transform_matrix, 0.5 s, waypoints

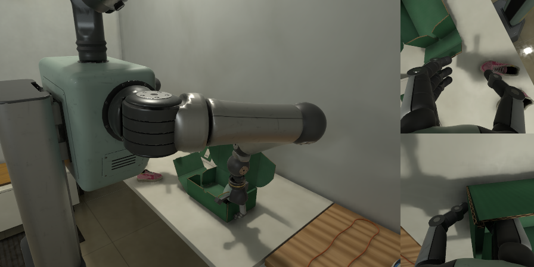R 479 -100 28, 9 6 -99, -1 100 6, 4, tips 0 -5 143, 23 17 146, 0 17 145, -23 17 146. L 450 321 149, -6 -45 -89, -85 49 -19, 63, tips 0 43 145, 23 -37 147, 0 -38 147, -23 -38 147. Base. Camera -161 -653 702, 59 71 -38, 78 -63 2
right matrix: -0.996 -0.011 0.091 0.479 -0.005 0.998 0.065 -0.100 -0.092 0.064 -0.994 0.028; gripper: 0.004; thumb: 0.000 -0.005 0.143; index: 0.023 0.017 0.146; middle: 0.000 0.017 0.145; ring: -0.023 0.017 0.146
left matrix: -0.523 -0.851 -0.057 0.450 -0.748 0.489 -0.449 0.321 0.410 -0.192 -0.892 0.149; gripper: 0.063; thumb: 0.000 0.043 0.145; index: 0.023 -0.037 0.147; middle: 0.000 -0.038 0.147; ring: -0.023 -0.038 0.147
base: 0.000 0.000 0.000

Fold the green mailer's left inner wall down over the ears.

right matrix: -0.996 -0.010 0.092 0.479 -0.004 0.998 0.065 -0.100 -0.093 0.064 -0.994 0.028; gripper: 0.000; thumb: 0.000 0.010 0.134; index: 0.023 0.009 0.143; middle: 0.000 0.008 0.143; ring: -0.023 0.008 0.143
left matrix: -0.514 -0.856 -0.058 0.450 -0.750 0.481 -0.454 0.316 0.416 -0.190 -0.889 0.096; gripper: 0.061; thumb: 0.000 0.040 0.145; index: 0.023 -0.038 0.147
